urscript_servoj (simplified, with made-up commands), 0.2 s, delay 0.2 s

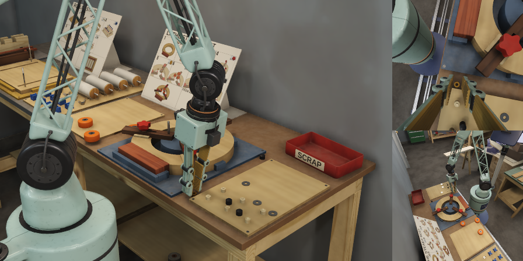R joints 126 15 144 16 28 36, -157 -336 27, 17 1 -99, 6 -100 0, 25. Torso joints 10. Camera -1154 538 827, 67 -60 -43, -67 -74 -1
servoj([2.1936, 0.2624, 2.5215, 0.2831, 0.4857, 0.6310])
rq_move(219)
set_torso([0.010])

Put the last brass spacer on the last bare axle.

servoj([2.1981, 0.2769, 2.5305, 0.3067, 0.4625, 0.6029])
